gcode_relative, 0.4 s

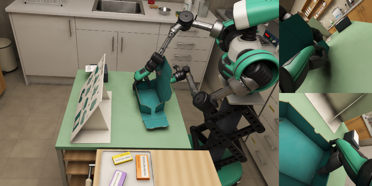R 552 -49 846, -10 -19 -98, 95 26 -15, 58, tips 12 -6 124, 22 94 126, 5 40 63, -10 37 59, -21 37 54. L 448 -96 808, 47 21 -86, -80 -31 -51, 0, tips 33 -78 94, 29 -110 121, 6 -40 64, -10 -37 59, -22 -37 54. Base. Camera 572 1133 1683, -1 -80 -60, -99 -5 9

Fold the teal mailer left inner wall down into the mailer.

T1 G91 G1 X0.0 Y0.0 Z0.0 A0.0 B0.0 C0.0 S58.6
T1 M100 (middle) 0.0 -0.3 0.1
T1 M100 (ring) 0.7 0.9 -0.8
T2 G91 G1 X2.9 Y-0.5 Z0.4
